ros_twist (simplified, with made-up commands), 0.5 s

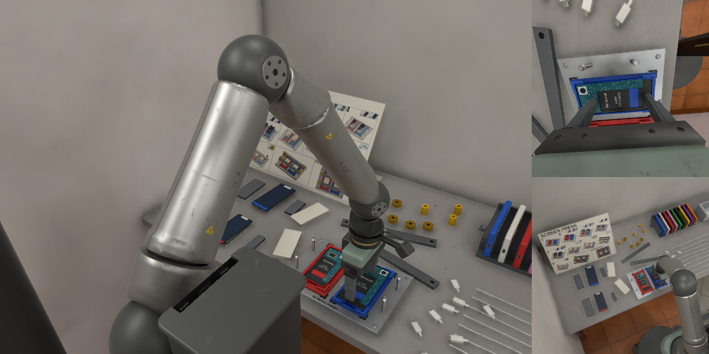R -44 -450 41, 0 0 -100, 1 100 0, 87. Camera -318 177 757, 54 -64 -55, -79 -62 -5

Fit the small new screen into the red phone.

twist: {linear: {x: 0.111, y: -0.013, z: 0.102}, angular: {x: 0.00, y: 0.00, z: 0.41}}
gripper: {position: 0.087}
